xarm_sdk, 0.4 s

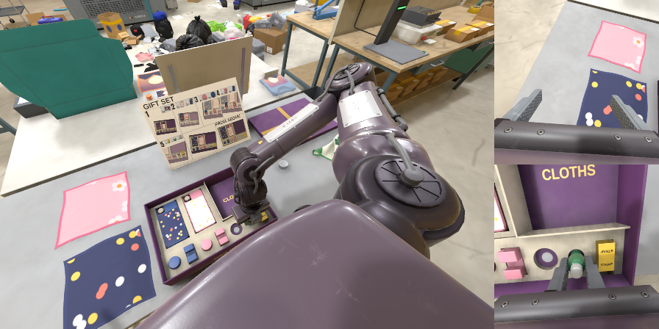R 278 -212 69, 0 -1 -100, -21 -98 1, 25. L 411 402 237, 64 0 -77, 0 -100 0, 110. Base. Head -41 53. Camera 110 -49 700, 45 -39 -80, -66 -75 0
right.set_servo_cartesian([277.8, -211.6, 68.9, 179.6, -0.1, -11.9])
right.set_gripper_position(193)
left.set_servo_cartesian([410.6, 402.2, 237.4, -179.9, -40.0, 0.1])
left.set_gripper_position(850)
base.move(0.0, 0.0, 0.0)
head.move(-41.1, 53.1)

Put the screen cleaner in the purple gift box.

right.set_servo_cartesian([279.6, -211.4, 68.3, 179.6, -0.1, -11.9])
right.set_gripper_position(177)
left.set_servo_cartesian([410.9, 402.1, 237.1, -179.9, -39.9, 0.1])
